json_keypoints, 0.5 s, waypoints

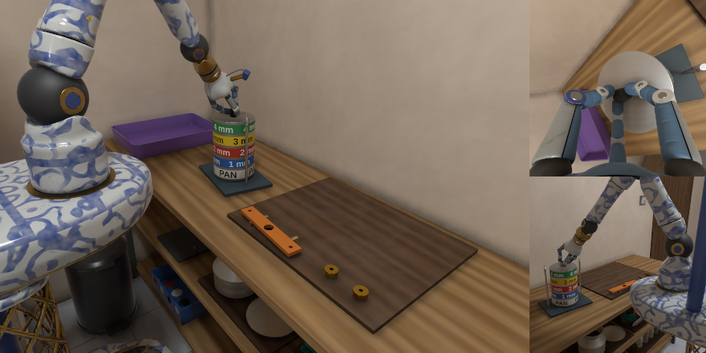R 597 120 241, 62 11 -78, -76 -18 -63, 18, tips 0 -14 146, 18 10 146, -15 8 146. Base. Camera -156 -725 553, 66 61 -43, 69 -72 3
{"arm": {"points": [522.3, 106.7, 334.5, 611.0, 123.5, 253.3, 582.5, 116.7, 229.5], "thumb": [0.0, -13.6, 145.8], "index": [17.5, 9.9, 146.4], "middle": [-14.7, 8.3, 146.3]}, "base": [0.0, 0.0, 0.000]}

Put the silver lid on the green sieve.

{"arm": {"points": [521.7, 106.4, 342.3, 615.9, 124.5, 265.6, 576.4, 115.0, 232.7], "thumb": [0.0, -24.6, 145.7], "index": [25.6, 14.0, 145.8], "middle": [-22.4, 13.1, 145.6]}, "base": [0.0, -0.2, 0.000]}
